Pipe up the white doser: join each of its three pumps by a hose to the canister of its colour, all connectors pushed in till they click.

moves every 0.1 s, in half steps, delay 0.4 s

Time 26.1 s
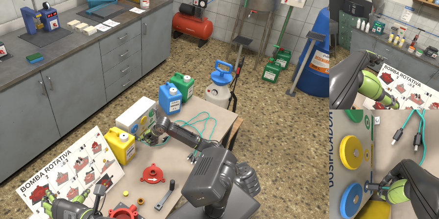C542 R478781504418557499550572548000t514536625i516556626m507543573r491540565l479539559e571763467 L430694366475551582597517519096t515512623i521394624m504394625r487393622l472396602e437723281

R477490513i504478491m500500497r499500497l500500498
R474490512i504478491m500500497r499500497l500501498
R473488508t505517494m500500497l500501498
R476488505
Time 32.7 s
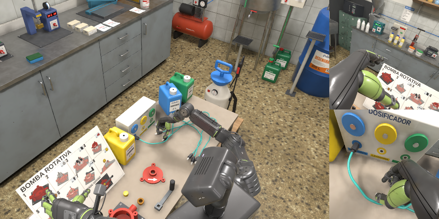C542 R506783516481592467427509567017t515525624i515570626m506543574r490540567l479539559e594753473 L430694366475551582597517519096t515512623i521394624m504394625r487393622l472396602e437723282

R529514498
R530512510
R528510525t498498500
R527508530t497497500
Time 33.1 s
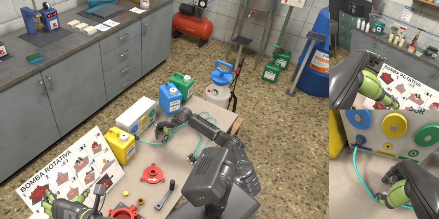C542 R505789512481592466427510568016t516525624i515570626m506543574r490540567l479539559e594756471 L430694366475551582597517519096t515512623i521394624m504394625r487393622l472396602e437723282

R524510526
R515510516t497496501i499501500
Rt496496501
R507510502i498503500
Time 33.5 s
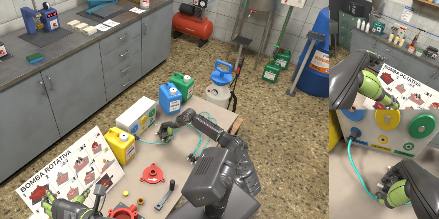C542 R510791515481592466427509568014t517527624i516568626m506543574r490540567l479539559e598757471 L430694366475551582597517519096t515512623i521394624m504394625r487393622l472396602e437723282

Ri498504500
Rt495496500
R514510504498502494500i498505501
R519512507498502492500t497504500i499500501
R517512508496502493500t498505500i499498501
Ri499497500
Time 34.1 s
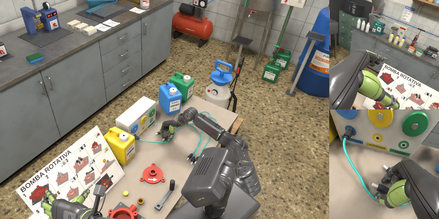C542 R512791517480592466427509568014t517526625i516567625m506543574r490540567l479539559e598756471 L430694365475551582597517519096t515512623i521394624m504394625r487393622l472396602e437723282

Rt498504500i500496500
Rt498503500i500496500
Rt498501500
Rt498502499r500500499
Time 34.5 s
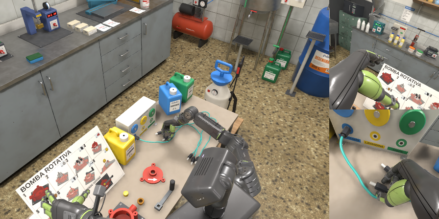C542 R514791519482592466428512569009t517531624i516565625m506543574r490540567l479539559e598756471 L430694365475551582597517519096t515512623i521394624m504394625r487393622l472396602e437723282

Rt499508498i501492498m500500498r500500497l500501499
Rt499511497i501489497m500500497l501500497
R508514500491500505500m500500497r500500497l501501497
R509514502484502511500m500500497r500500497
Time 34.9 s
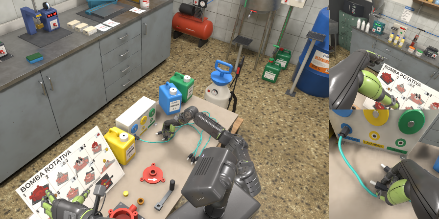C542 R514791519482592466428512569006t517533625i516564625m506543574r490540567l479539559e598755471 L430694366475551582597517519096t515512623i521394624m504394625r487393622l472396602e437723282

R509516502479504514500t499510497m500500497r500500497l501501498
R509516502478504517500m500500497r500500497l500500498
R508516500478502517500m500500497r500500497l500500498
R508516500478502517500
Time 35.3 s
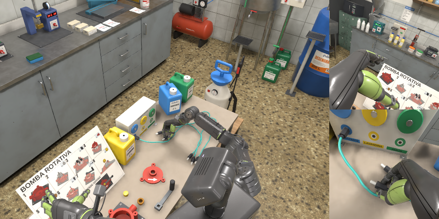C542 R514791519478590462428511569003t517535624i516562625m506543571r490540563l479539556e598756471 L430694366475551582597517519096t515512623i521394624m504394625r487393622l472396602e437723282

R506516500481502514500m500500497r500501497l500501498
R506516498484502511500
R505514496489500505500m500500497l500501498
hold
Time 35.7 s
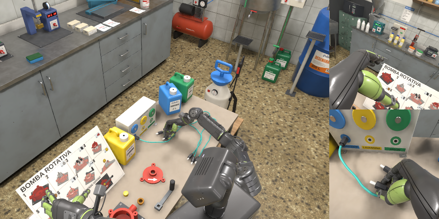C542 R515791519466581452428511569003t517535624i516562625m506543568r490540560l479540554e598758470 L430694366475551582597517519096t515512623i521394624m504394625r487393622l472396602e437723282

Rm500501498r499501499l500501499
hold
Rt499513496i502488496r499502499
Rt500522492i503479492r500501500
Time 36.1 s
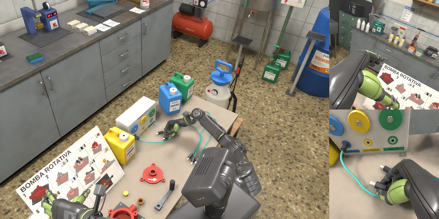C542 R515792519458572444428511569003t518535624i516562625m506544565r490541557l479541552e596760469 L430694366475551582597517519096t515512623i521394624m504394625r487393622l472396602e437723282

Rt500527489i504474489
Rt501527488
R503508497r500501499
R501488498
R499468498497504497500
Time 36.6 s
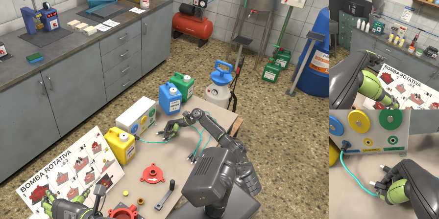C542 R515792519458572444428511569003t518535624i515561625m506544563r490542556l478542551e596760469 L430694366475551582597517519096t515512623i521394624m504394625r487393622l472396602e437723282

R495454497495514497500t500524490i501477490m500501499
R491454492493524496500t500516494i499484494
R489470491490530495500t501512496i498488496e531488499
R489484491490532495500
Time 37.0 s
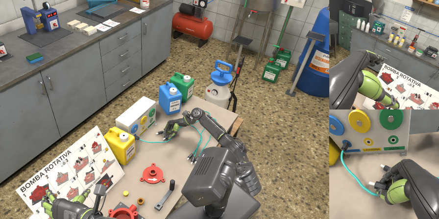C542 R515790519459572444428513569002t517536624i519561625m506544563r490543556l478542551e597760469 L430694366475551582597517519096t515512623i521394624m504394625r487393622l472396602e437723282

R487492491490534495500
R487494491488534495500
R487494491488534495500
R486494489490534493500
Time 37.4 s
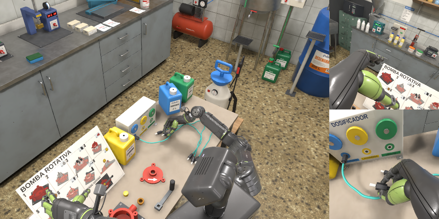C542 R513783518451570448443520580003t513535624i516561625m506545562r490543556l478542551e602757470 L430694366475551582597517519096t515512623i521394624m504394625r487393622l472396602e437723281

R486494489490534493500
R487494491490534495500
R486496489490534493500
R486494489488534493500
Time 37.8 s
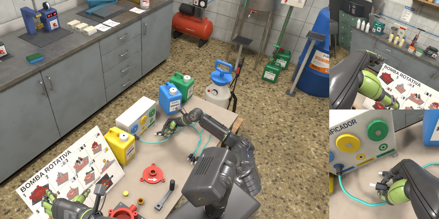C542 R509782516442569456466529590003t514535624i515561625m507545562r490543556l478542551e605757469 L430694366475551582597517519096t515512623i521394624m504394625r487393622l472396602e437723281

R486494489488534493500
R486496489490534493500
R485494492490534495500
R484494494490534495500
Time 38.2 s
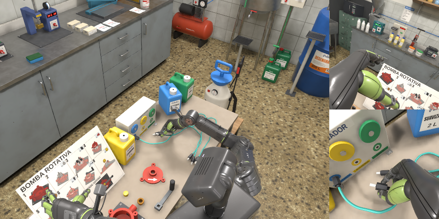C542 R506781515435569467492537593003t513535624i515562625m507545562r490543556l478542551e604756469 L430694366475551582597517519096t515512623i521394624m504394625r487393622l472396602e437723281

R480498495490532493500
R479500500490532493500
R478502504490532495500
R476502509490528495500
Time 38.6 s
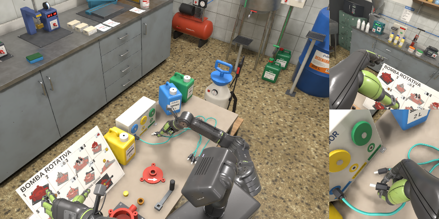C542 R503780514431569479518544588003t513535624i515562625m507545562r490543556l478542551e599757470 L430694366475551582597517519096t515512623i521394624m504394625r487393622l472396602e437723281

R478504511493524496500
R484504509495518497500
R493502504497510497500
R499498502
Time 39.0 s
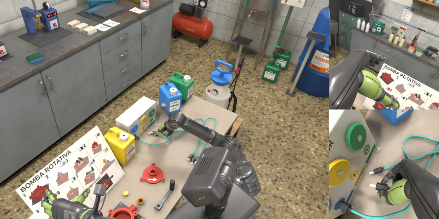C542 R498781514430571489538549579003t513535624i515562625m507545562r490543556l478542551e590758471 L430694366475551582597517519096t515512623i521394624m504394625r487393622l472396602e437723281

hold
hold
R487494506496506493500
R473490514489512484500
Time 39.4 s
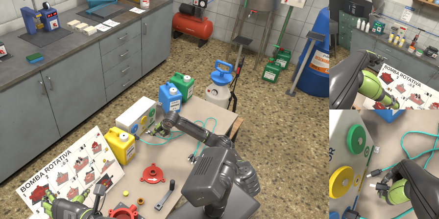C542 R494782517431573496549551570003t513535624i515562625m507545562r490543556l478542551e582757471 L430694366475551582597517519096t515512623i521394624m504394625r487393622l472396602e437723281

R471488515489512482500t504516495i503485495
R478492511491508484500t504513496i502488496
R489494505495504491500
hold
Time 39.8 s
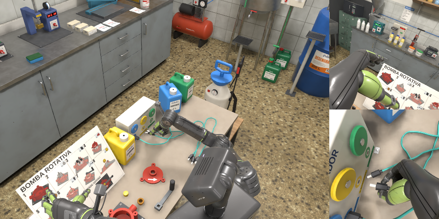C542 R492781518434575496553551568003t513535624i515562625m507545562r490543556l478542551e579756472 L430694366474551582597517519096t515512623i521394624m504394625r487393622l472396602e437723281

hold
R504498501
hold
hold
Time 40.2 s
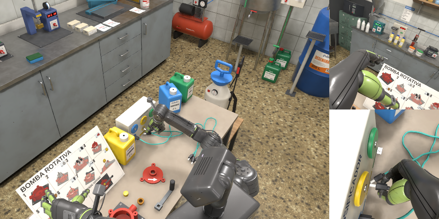C542 R488780520441581494561549562003t513535624i516562625m507545562r490543556l478542551e566750472 L429694366475551582597517519096t515512623i521394624m504394625r487393622l472396602e437723281

hold
hold
R500498500
R497498503
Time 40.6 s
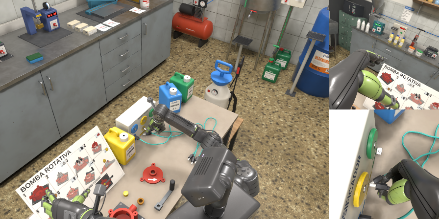C542 R489780520441580494561549562003t513535624i516562625m507545562r490543556l478542551e566750472 L430694366475551582597517519096t515512623i521394624m504394625r487393622l472396602e437723281

R493498506
R493498506
R493496504
R493496504
R497496503
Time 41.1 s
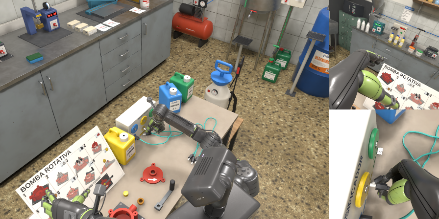C542 R488781521441580494561549562003t513535624i516562625m507545562r490543556l478542551e565750472 L430694366475551582597517519096t515512623i521394624m504394625r487393622l472396602e437723281

hold
Rt505515495i502485495
Rt506518494i503482494
R500498500t506522491i504478491
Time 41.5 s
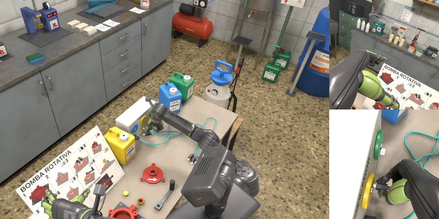C542 R486780522441580494561549562003t513535624i516562625m507545562r490543556l478542551e563749472 L430694366475551582597517519096t515512623i521394624m504394625r487393622l472396602e437723281

R494496502t506525490i504476490
R488494503t507527488i504473488
R485492504t507526489
R484492503501500502500t509524490i501471487
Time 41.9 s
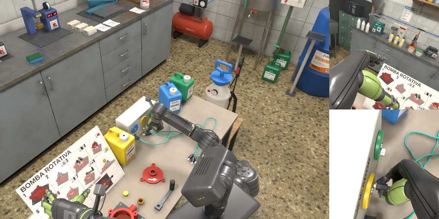C542 R486780522441580494561549562003t513536624i516562625m507545562r490543556l478542551e563749472 L430694366475551582597517519096t515512623i521394624m504394625r487393622l472396602e437723281

R485492500t511523490i503471487
hold
R494496500t511525489i505473488
hold
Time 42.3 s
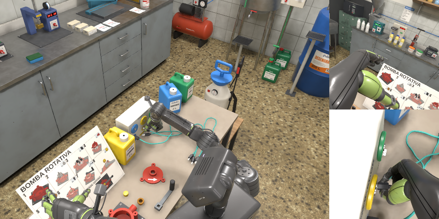C542 R485780523441581494562549561000t509539623i518562625m507545562r490543556l478542551e561748471 L430694366475551582597517519096t515512623i521394624m504394625r487393622l472396602e437723281

hold
hold
hold
Rt512524490
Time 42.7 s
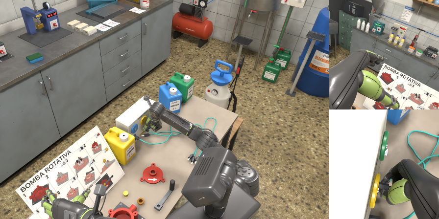C542 R484780523441581494562549561001t511538623i516562625m507545562r490543556l478542551e559747471 L430694366475551582597517519096t515512623i521394624m504394625r487393622l472396602e437723281

hold
hold
R501500502t508517494i502480493
R505502503t502505498i500494498
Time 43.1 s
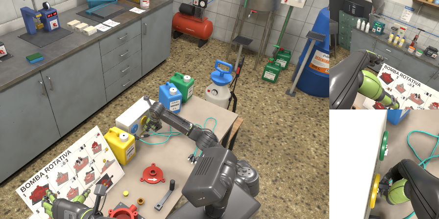C542 R484780523441581494562549561001t511538623i516562626m507545562r490543556l478542551e559747471 L430694366475551582597517519096t515512623i521394624m504394625r487393622l472396602e437723281

R505502503t500499500i500502500
R506500500t500498500i501504500
R513500494t501494500i501506500m500500501r500500501e514500506
R519502488t503491500i500506500m500499505r500499502l500500503
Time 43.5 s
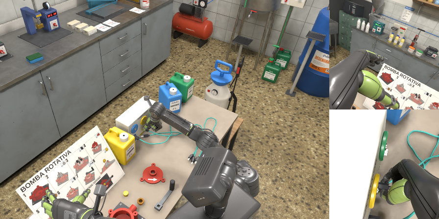C542 R484780523441580494561550561002t512537624i516562625m507545562r490543556l478542551e560747471 L430694366474551582597517519096t515512623i521394624m504394625r487393622l472396602e437723281

R523502485t503492500i499502500m500498507r500498506l500498505
R521502486t503496501i499499500m500498507r500499504l501497504
R514500492i499497500m500499507r500498506l501498504
Ri499498500m500500502r500499505l500500503
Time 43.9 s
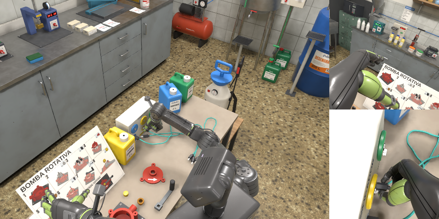C542 R485781522441580494561549562009t511533624i517567625m507545563r490543556l478542551e562748472 L429694366475551582597517519096t515512623i521394624m504394625r487393622l472396602e437723281

R502498499m500500502
Rm500500502l500500502
Rr500500501
hold
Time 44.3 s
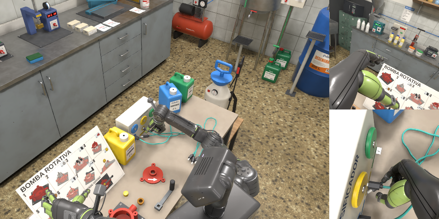C542 R489781520441580495561550561013t515527624i516567626m507543572r490541563l479539557e567750472 L430694366475551582597517519096t515512623i521394624m504394625r487393622l472396602e437723281

Rt500506500i500495500
hold
Ri500494500
Rt500505500i501494500
Rt500505500i501494500
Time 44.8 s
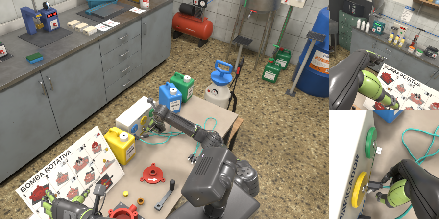C542 R489781520441580494561550561013t515527625i515567626m507543574r490540566l478539559e567750472 L430694366475551582597517519096t515512623i521394624m504394625r487393622l472396602e437723281

Rt500505500i501494500
Rt500502499i500497499
Rt501507497i501492497m500501499r500500499
Rt502513495i502486494m500500497r500500497l501500497
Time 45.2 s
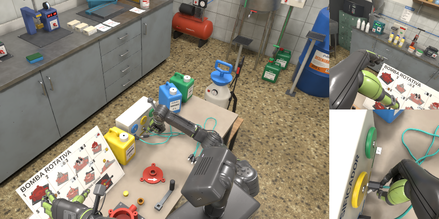C542 R489781520441580494561550561003t515534625i516560626m507543574r490540566l478539559e567750472 L430694366475551582597517519096t515512623i521394624m504394625r487393622l472396602e437723281

Rt503516494i503483493
R500496500t503515495m500500497r500500497
R491492505i503484494m500500497r500500497l501500498
R481488508t503516494i503483493m500500497l501501498
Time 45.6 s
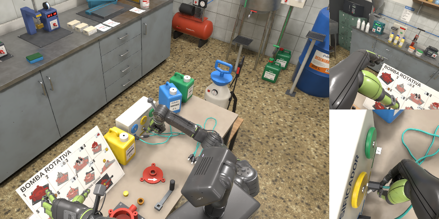C542 R489781520441580494561550561000t514537624i516557625m507543573r490540566l478539559e567750472 L430694366475551582597517519096t515512623i521394624m504394625r487393622l472396602e437723281

R478488509m500500497r500500497l500500498
R476488509m500500497r500500497l500500498
R474488510m500500497l500500498
R471488508i504480492m500500497r500501497l500501498
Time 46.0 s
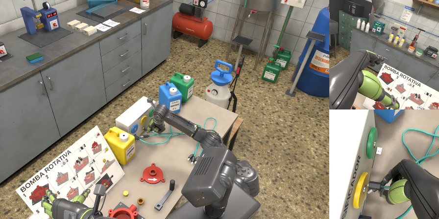C542 R488781520441581494562550561000t512539623i516557625m507544569r490540562l479539556e566750472 L430694366475551582597517519096t515512623i521394624m504394625r487393622l472396602e437723281

R471486506
R473484506m500501498l500501499
R473484508
R476484511m500501498r499501499l500501499
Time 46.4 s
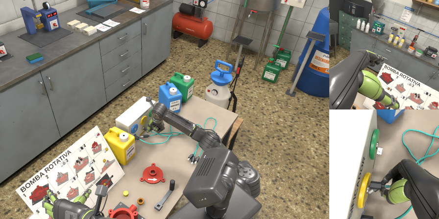C542 R488780521442581494563549560000t510541622i515559626m507544566r490540559l479540553e563748472 L431694365475551582597517519096t515512623i521394624m504394625r487393622l472396602e437723282

R476488509
R482492501
Rr500502499
R482492501
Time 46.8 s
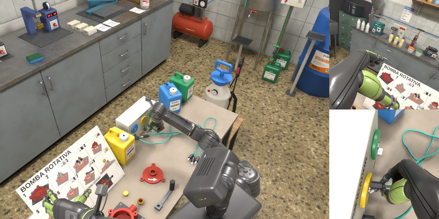C542 R487780521442581494563549560000t506543621i518562627m507545564r490541557l479541552e562748472 L431694366474551582597517519096t515512623i521394624m504394625r487393622l472396602e437723281

hold
hold
R473494502
R467496501
hold
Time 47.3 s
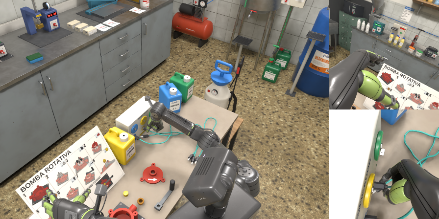C542 R486780522442581494563549560000t504543621i519562627m507545562r490543556l478542551e561747472 L430694366474551582597517519096t515512623i521394624m504394625r487393622l472396602e437723281

hold
hold
hold
hold
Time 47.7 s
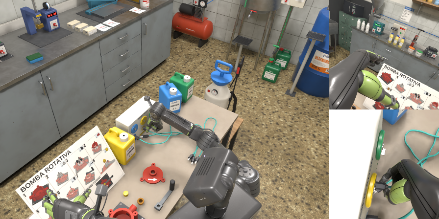C542 R485780522442581494563549560000t503543620i519562627m507545562r490543556l478542551e560747471 L431694366474551582597517519096t515512623i521394624m504394625r487393622l472396602e437723281

R503500495
R522504491t512504500i499482493m500500503r500499502l500499501
R522504491t510492502i497495497m500499506r500498506l500499503
R517496493t507485502i496506499m500498509r500499506l501497506
R522472498t504486502i498510500m499499509r500498508l501498507
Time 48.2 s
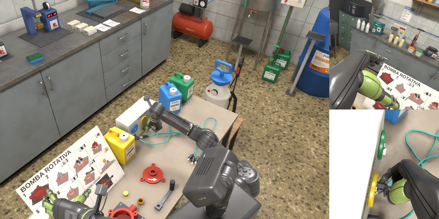C542 R484780522442581494563549560000t503543620i519562627m507545562r490543556l478542551e560747471 L431694366474551582597517519096t515512623i521394624m504394625r487393622l472396602e437723281

R532450503502496499500t502488501i498511500m499500505r500499505
R542446507508486498500t500496500i499505500r500499503
R546454507513476494500i499501500m500500501r500500501l500500501
R540472507515470494500r500500501e548486513
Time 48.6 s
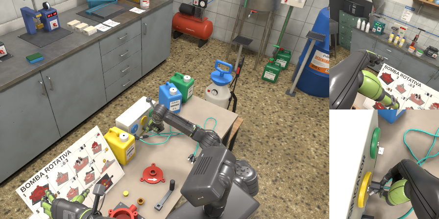C542 R487781520441580494561550562002t514534623i517560625m507544568r490541560l478540554e565750472 L429694366474551582597517519096t515512623i521394624m504394625r487393622l472396602e437723281

R531488506517468493500i500499500
R526496505517468493500
R524500503517468493500
R524504503517468495500
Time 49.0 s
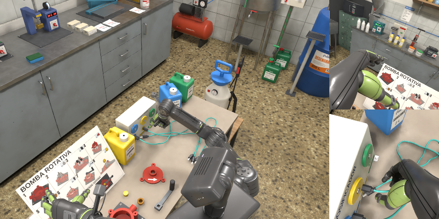C542 R496770521443582493556545570017t515524624i515570625m506543573r490540565l479539559e573747475 L430694366475551582597517519096t515512623i521394624m504394625r487393622l472396602e437723281

R524506503517468495500t500503500i500497500
R526506503517468493500t500504499i500495499r500500499
R526508503517468493500t500502500i500497500r499500500
R524512503517468495500t500504499i500495499r500500499
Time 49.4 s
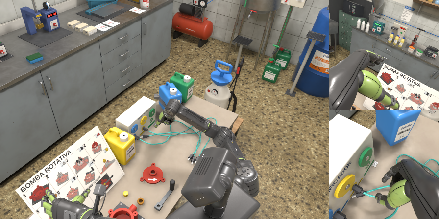C542 R502769522450586491539532586017t515524624i515569625m506543574r490540566l479539559e582746476 L430694366475551582597517519096t515512623i521394624m504394625r487393622l472396602e438723281

R524514503517468495500t500500501i500501501r500500501
R524516503517468493500t500504500i500495499m500500499r500500499
R522516504517472493500t500497501i500501500m500500501r500500501
R517514501513476496500t500499500i500501500
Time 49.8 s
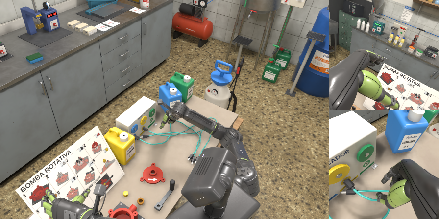C542 R507771523457590491517518597012t515528624i515566625m506543574r490540566l479539559e591747475 L430694366475551582597517519096t515512623i521394624m504394625r487393622l472396602e438723281

R515510500510482497500
R509504502506490498500
hold
hold
